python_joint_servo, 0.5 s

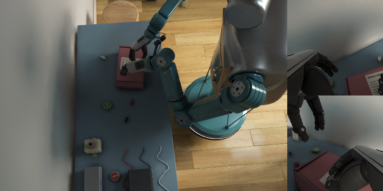R joints 61 37 -70 107 40 -38 64, 526 -11 95, -8 57 -81, 95 29 11, 13, tips 15 33 124, 21 61 125, 4 62 125. L joints 45 9 -39 121 -6 -105 61, 547 80 179, 21 -18 -96, -93 -35 -13, 58, tips 15 -10 124, 21 -84 125, 4 -83 125. Torso joints 183. Base. Camera 434 581 1221, 4 -34 -94, -99 -10 -1
right.servo_j([1.058, 0.653, -1.227, 1.865, 0.696, -0.671, 1.119])
right.gripper.move(0.013)
right.move_thumb(0.015, 0.033, 0.124)
right.move_index(0.021, 0.061, 0.125)
right.move_middle(0.004, 0.062, 0.125)
left.servo_j([0.791, 0.157, -0.683, 2.104, -0.103, -1.838, 1.068])
left.gripper.move(0.058)
left.move_thumb(0.015, -0.010, 0.124)
left.move_index(0.021, -0.084, 0.125)
left.move_middle(0.004, -0.083, 0.125)
torso.move(0.183)
base.move(0.000, 0.000, 0.000)

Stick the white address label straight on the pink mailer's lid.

right.servo_j([1.055, 0.776, -1.074, 2.060, 0.599, -0.928, 1.417])
right.gripper.move(0.077)
right.move_thumb(0.015, -0.002, 0.124)
right.move_index(0.021, 0.095, 0.125)
right.move_middle(0.004, 0.096, 0.125)
left.servo_j([0.789, 0.158, -0.683, 2.102, -0.103, -1.834, 1.069])
left.gripper.move(0.096)
left.move_thumb(0.015, 0.012, 0.123)
left.move_index(0.021, -0.106, 0.125)
left.move_middle(0.004, -0.107, 0.125)
torso.move(0.184)
